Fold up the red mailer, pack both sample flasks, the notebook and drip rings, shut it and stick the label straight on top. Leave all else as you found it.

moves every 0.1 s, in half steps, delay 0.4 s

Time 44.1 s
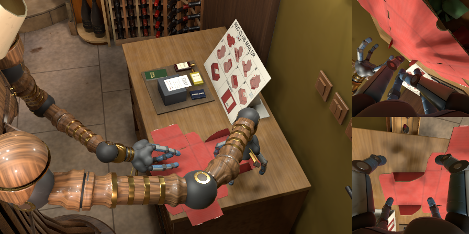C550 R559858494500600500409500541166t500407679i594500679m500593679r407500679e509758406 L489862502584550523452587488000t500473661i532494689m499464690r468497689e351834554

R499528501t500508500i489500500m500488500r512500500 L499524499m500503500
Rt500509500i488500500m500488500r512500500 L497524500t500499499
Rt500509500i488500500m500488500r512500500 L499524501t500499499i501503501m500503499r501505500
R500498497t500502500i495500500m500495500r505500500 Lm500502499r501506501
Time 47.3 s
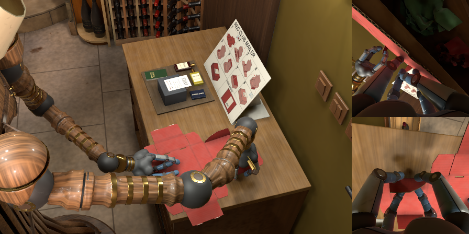C550 R559870494500600500409500541045t500465679i527500680m500529679r471500679e507765410 L489876502585546523455589489000t500473661i532493689m499465690r471494690e351834554

Rt500506500m500494500r507500500 Lm500503500r492532498
Rt500505500i495500500m500495500r506500500 Li506527500m500504499r491532497
Rt500505500i495500500m500495500r506500500
Rt500506500i495500500m500494500 Lm500503499r489532497
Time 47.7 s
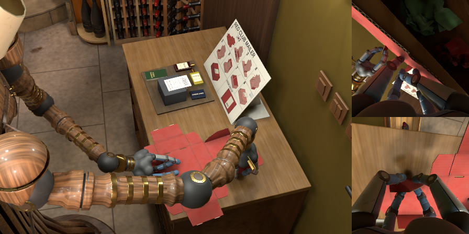C550 R559870494500600500409500541031t500472679i519500679m500523679r478500680e507765410 L489876502586546523455589489000t500473661i531494689m499464690r471494689e351834554

Rt500505500i500500499m500494500r502500499 Lm500503499r492532496
Rt500505500m500499500 Lr493532497
Rt500506500m500500499 Lr493532497
Rt500506500 Li508527500m500502500r494533498
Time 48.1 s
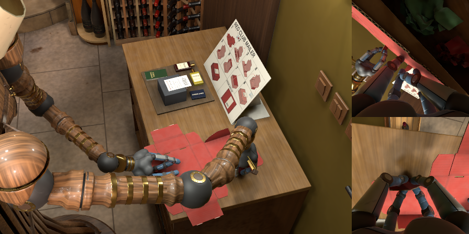C550 R559870494500600500409500541018t500479679i514500680m500517679r484500680e507765410 L489876502586546523455589489000t500473661i532494690m499465690r469495689e351834554

Rt500501499i498501499m500497498r503500498 Lr495533499
Rt500507495i488500493m500485492r514500492
Rt500514490i478500486m500475485r524500485 Lm500504499r496533500
Rt500519487i472500480m501471480r529499480 Li508527500
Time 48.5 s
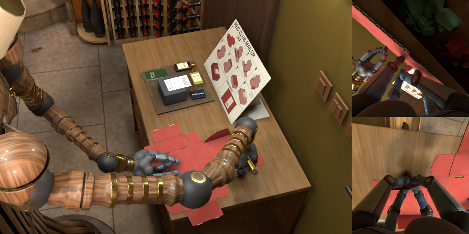C550 R559870494500600500409500541009t500485679i514499679m500515680r485500680e507765410 L489876502586546523455589489000t500473661i530494689m499465690r465496687e351834554

Rt500518488i473501482m501473482r527499482 Lr496533499
Lr496533498
Li508527499r497533498
Lr498533498
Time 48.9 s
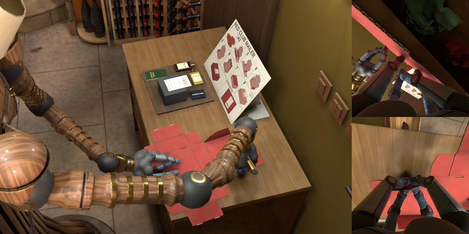C550 R559870494500600500409500541004t500488678i512499678m500512678r488501678e507765410 L489876502586546523455589489000t500473661i531495690m499464690r467496687e351834554

Lr496534499
Li505527499m500502499r496534498
R501500501 Li507527500r494534498
R503500500 Li508526500m500502500r492534498
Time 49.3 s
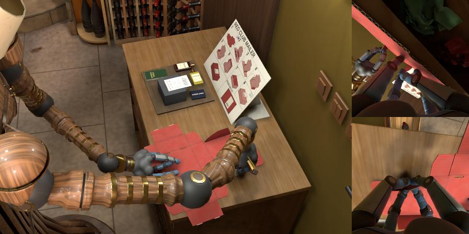C550 R559870494500600500409500541003t500489678i511499677m499511678r488501678e507765410 L489876502585546524455589489000t500473661i533495690m499465690r469496688e351834554

Li507526500m500499500
Li504526500m500502500
Lr492535499
Li505526500m500502500
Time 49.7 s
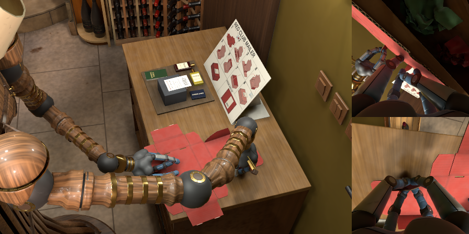C550 R559870494500600500409500541003t500489678i511499677m500511678r489501678e507765411 L488876502585546524456589489000t500473661i533495689m499465690r469496689e351834554

R496486498503500494500 Lm500503500
R486464494506500483500 Li506526499m500504499r491535498
R476448489508498476500i474502482m502474482r526498482 Li505526499
R464442485509498475500e514456418 Li506526499m500504499
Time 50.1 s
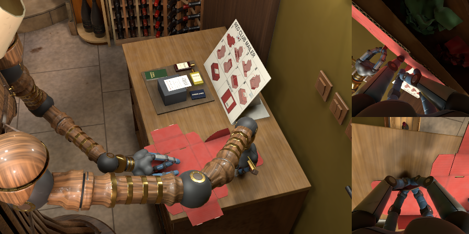C550 R559870494500600500409500541003t500489678i511499677m500511678r489501678e507765411 L488876502585546524455589489000t500473661i532495690m499464690r469496689e351834554

R457440483511500473500e511454424 Li506526500
R450446481511500473500e505462429
R446452480511500473500m503473482r525496483
R439460478509500475500 Li509526500
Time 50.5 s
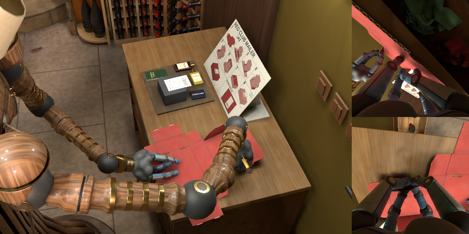C550 R556862493514599505409510541003t500489677i511499677m499512678r489501678e509761400 L488876502585546524455589489000t500473661i532495690m499465690r469496689e351834554

R431466476509500475500 Li510525500r491536498
R430476475509500475500
R429486473509500475500 Li508525499r490536498
R427496475509500475500 Li509525499
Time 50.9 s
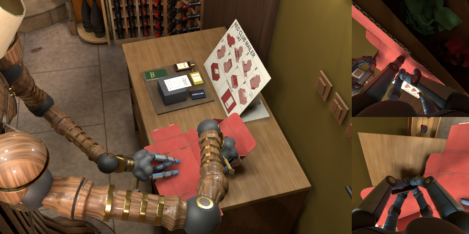C550 R545851489536592514414527543002t500489677i511499677m499511678r489501677e511752383 L488876502585546524455589489000t500473661i531495690m499464690r469496689e351834554

R427504475508500473500e489538485 Li510525499
R427516475508500473500e487546495 Lr490536498
R429524476508500473500i475504482m504473481r525495483 Li511525499
R430534478508500473500 Li512524499
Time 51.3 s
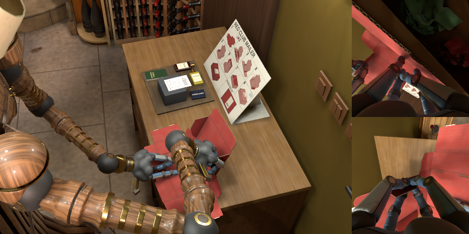C550 R531845483554581521421541546002t500489677i510499677m499511678r489501677e509754372 L488876502585546524455589489000t500473661i530495690m499464690r469496690e351834554

R433544478507500475500 Lr489536498
R438552481506500478500 Li513524499r489536498
R445556483506500480500 Li510524498r488536498
R450562484503500486500 Li516524500m500503499
